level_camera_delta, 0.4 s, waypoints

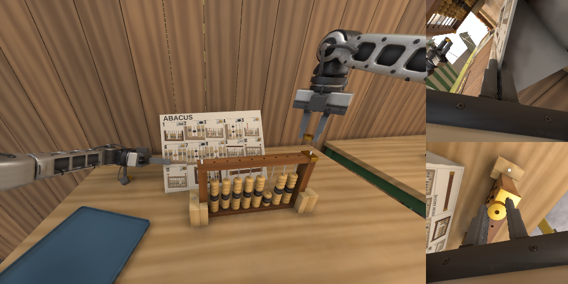R 273 166 368, 0 100 0, 72 0 -70, 25. L -176 316 454, 98 18 7, -15 50 85, 3. Base. Head 17 27. Camera 422, 0 45 89, 100 0 0

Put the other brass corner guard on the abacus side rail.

R500500500500500500476 L606501513500500500498 B500500500 E499500
